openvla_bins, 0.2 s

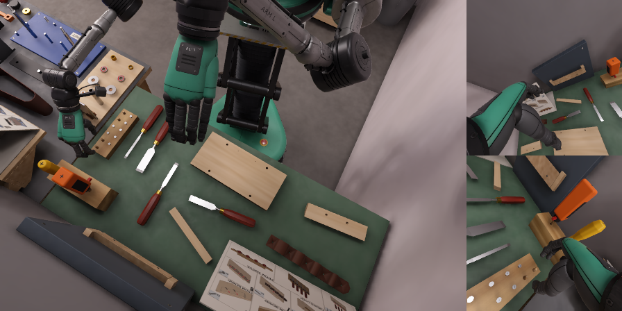R -458 -43 887, -3 33 95, -2 95 -33, 53, tips 15 11 124, 24 78 125, 6 82 125, -10 40 67, -21 39 59. L -82 -87 492, -3 33 95, 25 -91 32, 96, tips 15 12 123, 21 -106 124, 4 -106 125, -13 -107 122, -28 -104 102. Base. Camera 1732, 4 -33 -94

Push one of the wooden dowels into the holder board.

128 129 131 128 128 128 89 128 131 128 128 121 128 128 122 128 128 128 128 128 128 128 128 128 128 128 128 128 255 128 128 128 128 128 128 128 128 128 128 128 128 128 128 128 128 128 128
